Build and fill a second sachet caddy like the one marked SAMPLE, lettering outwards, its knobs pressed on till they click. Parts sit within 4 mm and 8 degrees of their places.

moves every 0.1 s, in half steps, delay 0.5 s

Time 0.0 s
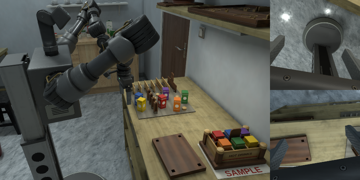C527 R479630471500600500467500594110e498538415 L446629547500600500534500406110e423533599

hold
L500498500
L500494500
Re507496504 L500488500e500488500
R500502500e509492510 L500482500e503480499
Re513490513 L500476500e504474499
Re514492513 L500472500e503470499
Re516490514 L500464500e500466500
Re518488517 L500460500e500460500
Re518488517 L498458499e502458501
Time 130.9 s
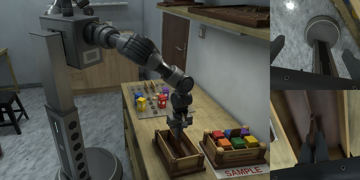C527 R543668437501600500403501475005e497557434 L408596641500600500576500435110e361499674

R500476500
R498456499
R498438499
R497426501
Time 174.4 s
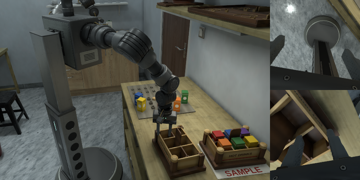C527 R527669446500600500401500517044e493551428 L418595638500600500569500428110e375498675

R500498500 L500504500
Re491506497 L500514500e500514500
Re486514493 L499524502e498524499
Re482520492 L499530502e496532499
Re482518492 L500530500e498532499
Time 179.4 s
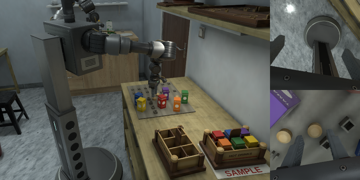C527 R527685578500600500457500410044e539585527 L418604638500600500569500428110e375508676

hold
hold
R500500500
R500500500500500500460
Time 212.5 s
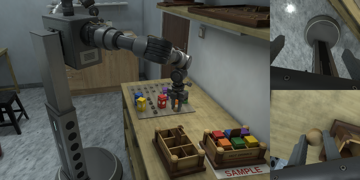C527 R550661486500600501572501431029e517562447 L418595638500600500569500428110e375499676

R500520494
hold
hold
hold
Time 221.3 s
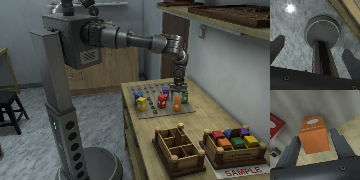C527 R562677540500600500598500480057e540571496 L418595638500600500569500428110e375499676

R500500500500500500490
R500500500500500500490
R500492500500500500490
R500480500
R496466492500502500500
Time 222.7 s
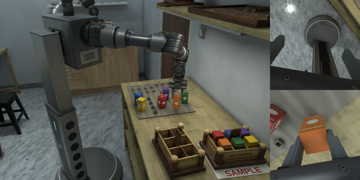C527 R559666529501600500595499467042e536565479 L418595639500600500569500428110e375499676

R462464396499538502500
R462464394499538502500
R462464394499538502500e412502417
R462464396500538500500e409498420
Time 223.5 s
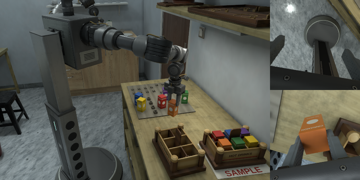C527 R546653491500600500569500428042e515561445 L418595638500600500569500428110e375499676

R470506414498532499500
R477520437498522499500
R486528461500514500500
R493528483500506500500
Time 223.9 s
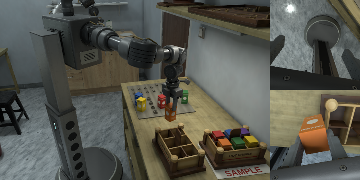C527 R538648471500600501547501412042e498558431 L418595638500600500569500428110e375499676

R498518493
R500508500
hold
hold
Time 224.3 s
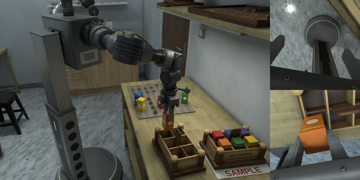C527 R532649453500600500527500404042e487553425 L418595638500600500569500428110e375499676

hold
R500506500
R499512502
R499520502
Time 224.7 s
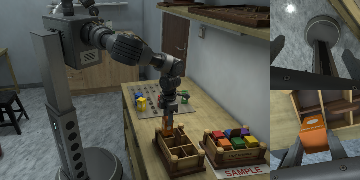C527 R532653451500600500525500403042e486553425 L418595638500600500569500428110e375499676

R500526500
R500532500
R500538500
R500540500e516518508
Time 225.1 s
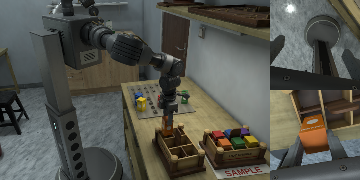C527 R531653451500600500525500403042e486553425 L418595638500600500569500428110e375499676

R500544500
R500544500
R498544499
R500534500
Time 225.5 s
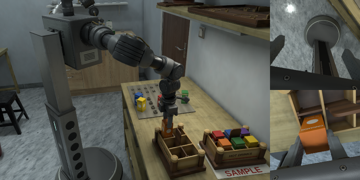C527 R532658451500600500525500403042e488554425 L418595638500600500569500428110e375499676

R498524499
hold
hold
R500500500
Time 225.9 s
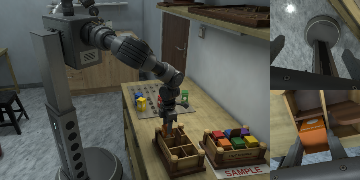C527 R532667451500600500525500403042e492557427 L418595638500600500569500428110e375499676

R500500500
hold
R500500500500500500511
hold
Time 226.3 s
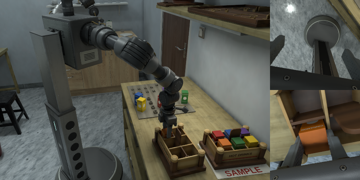C527 R532672451500600500525500403042e495558429 L418595638500600500569500428110e375499676

hold
hold
R499494502
R499480502
R500460500
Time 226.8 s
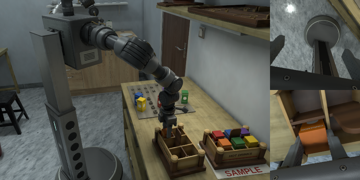C527 R532672451500600500525500403042e495558429 L418595638500600500569500428110e375499676

R500440500e466488482
R497434508
R494442517500496500500
R487462538500492500505
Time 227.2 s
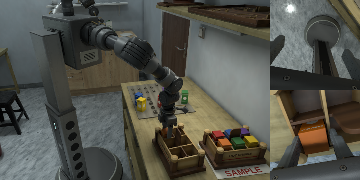C527 R532672451500600500525500403053e495558429 L418595638500600500569500428110e375499676

R480484565500486500500
R472500588499480502500
R469506604499476502500e545514522
R466508611500476500500
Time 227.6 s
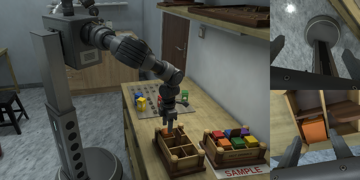C527 R532662452500600500525500403053e490556426 L418595638500600500569500428110e375499676

R463508614502476501500
R463508614502476501500
R464508612500476500500
R464508612500474500500
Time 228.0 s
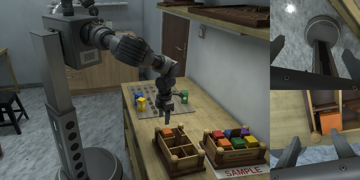C527 R528658462500600500533500406058e491555427 L418595638500600500569500428110e375499676

R464508612500474500500
R464506612502474501500
R464506612499476502500e592530620
R464506612499476502500e586530637
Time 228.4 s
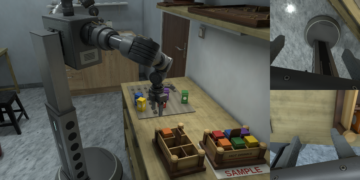C527 R521659484500600500548500412058e504558435 L418595638500600500569500428110e375499676

R465506615500476500500e578528649
R464508610500476500500
R466508607500476500500e548520656
R472512590500480500500e533508638
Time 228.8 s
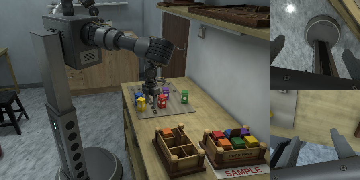C527 R514661506501600500562500422058e521564452 L418595638500600500569500428110e375499676

R479522567500484500500e518512601
R486528540e506520557
R492528516502496501500e499520523
R499520504
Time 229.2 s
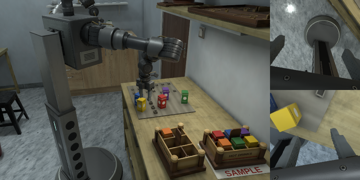C527 R506662530500600500575500434058e538571487 L418595639500600500569500428110e375499676

hold
hold
hold
hold
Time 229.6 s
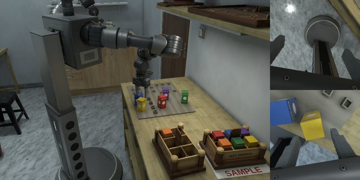C527 R502666542500600499581500441058e540573501 L418595639500600500569500428110e375499676

hold
R499510497
R499522497
R499534497
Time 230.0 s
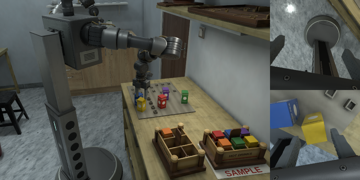C527 R502669542500600500581500442058e540575502 L418595638500600500569500428110e375499676

R500536500
R500528500
R499518502
hold
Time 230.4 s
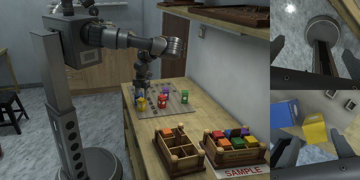C527 R502669542500600500581500442058e540575502 L418595638500600500569500428110e375499676

hold
R500500500
R500500500500500500460
R500500500500500500460
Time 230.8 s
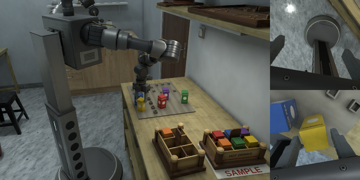C527 R502675542500600500581500442058e539579501 L418595638500600500569500428110e375499676

R500500500500500500460
R500500500500500500460
R500500500500500500490
R500500500500500500490
R500492500500500500490
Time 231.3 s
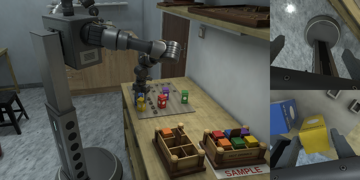C527 R502677542500600500581500442058e539580501 L418595638500600500569500428110e375499676

R501480498
R501466490500502500500
R501456471500504500500
R504454446500508500500
R508460416498512499500
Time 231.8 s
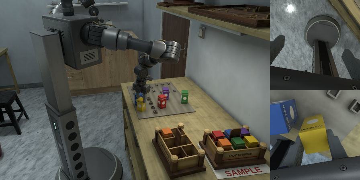C527 R502676542500600500581500442042e539580501 L418595638500600500569500428110e375499676

R510466398498516499500
R511468387500516500500
R510466385500518500500
R510464383500518500500
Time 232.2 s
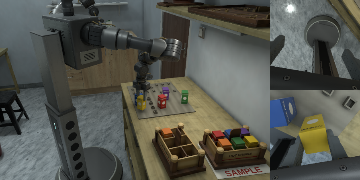C527 R502670539500600501580500440042e539576498 L418595639500600500569500428110e375499676

R510464385500518500500
R511464387500516500500
R509466387500516500500e370470373
R509466387498518499500e364476390 Le500500500
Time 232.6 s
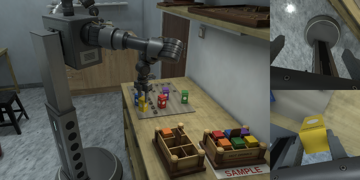C527 R504663519500600500574500433042e534570475 L418595638500600500569500428110e375499676

R510466383498518499500e366470410
R511466387500518500500e375456432
R512472384500518500500e390444452
R517474383498518499500e397454461
